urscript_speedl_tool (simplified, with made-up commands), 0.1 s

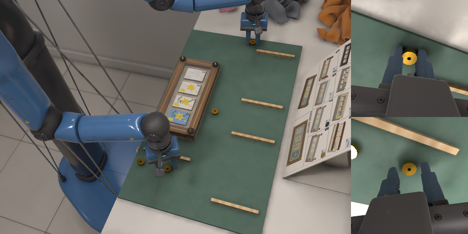R -144 1032 540, 0 100 0, 98 0 19, 36. L 178 1049 1063, 0 100 0, 99 0 -16, 23. Base. Camera 1074, -9 82 57, 99 11 0

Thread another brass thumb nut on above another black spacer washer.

right: speedl(in_tool([-0.001, 0.000, 0.010, 0.00, 0.00, 0.00]), a=5)
right: rq_move(158)
left: speedl(in_tool([-0.004, -0.005, -0.024, 0.00, 0.00, 0.00]), a=5)
left: rq_move(254)
set_base([0.000, 0.000, 0.00])
